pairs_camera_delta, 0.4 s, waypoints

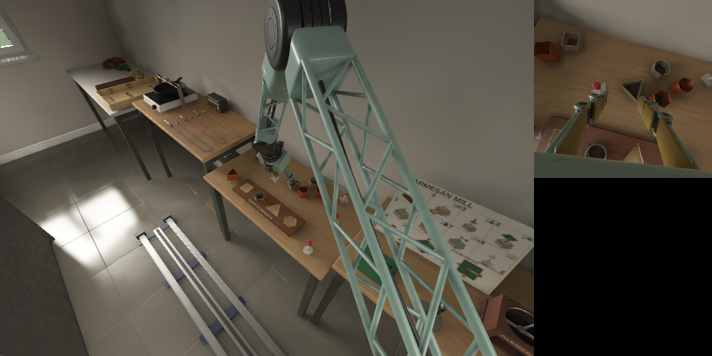R 82 -4 1141, 26 42 87, 79 43 -44, 77. Base. Head 14 45. Camera 889, 0 -71 -70

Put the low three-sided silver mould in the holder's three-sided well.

position x=+45 y=-8 z=+33 rotation rx=+0.3 ry=+6.4 rz=+6.3 | base forward=+0 left=+0 turn_left=+0.0
